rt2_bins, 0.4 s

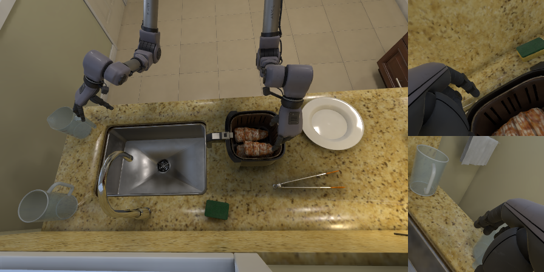R 573 -420 1120, 17 -3 -99, 55 -83 12, 96, tips 15 -12 123, 26 105 124, 5 106 125, -16 106 122, -40 102 103. L 584 299 1106, 3 -12 -99, -98 -20 0, 57, tips 15 3 124, 25 -96 126, 5 -44 75, -11 -40 66, -27 -38 59. Base. Camera 876 148 1786, -35 -15 -92, -16 98 -9

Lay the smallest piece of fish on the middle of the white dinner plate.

0 128 128 128 128 128 128 0 128 128 128 128 128 128 128 128 128 128 128 128 128 128 128 135 99 74 112 125 133 103 128 128 128 128 128 128 128 128 128 128 128 128 128 128 128 128 128 128
